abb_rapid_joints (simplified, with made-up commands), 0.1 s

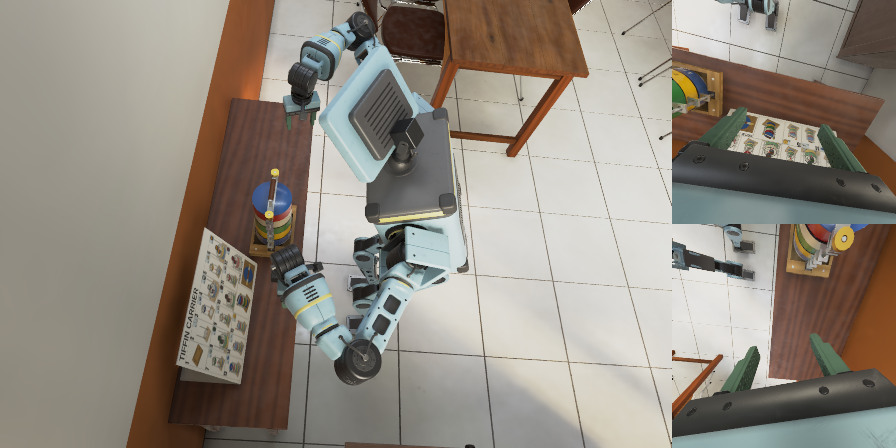R joints 153 52 -105 118 118 -93 134, 397 -237 365, 0 -1 -100, 94 34 0, 70. L joints 129 69 -94 125 101 -95 57, 390 310 269, 0 -1 -100, 0 100 -1, 100. Torso joints 431. Base. Camera 354 791 1586, -7 -47 -88, -99 -4 10
T_ROB_R: MoveAbsJ [153.0,52.2,-105.4,118.4,117.7,-93.5,134.0], v10, fine, tool0;
T_ROB_R: g_MoveTo 70.2;
T_ROB_L: MoveAbsJ [129.3,69.0,-93.7,125.3,101.3,-95.0,56.7], v10, fine, tool0;
T_ROB_L: g_MoveTo 99.6;
Set_torso [430.9];
Set_base [0.0,0.0,0.0];

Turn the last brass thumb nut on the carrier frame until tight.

T_ROB_R: MoveAbsJ [152.5,52.9,-105.8,119.3,117.0,-93.2,134.1], v80, fine, tool0;
Set_base [0.1,0.1,0.0];
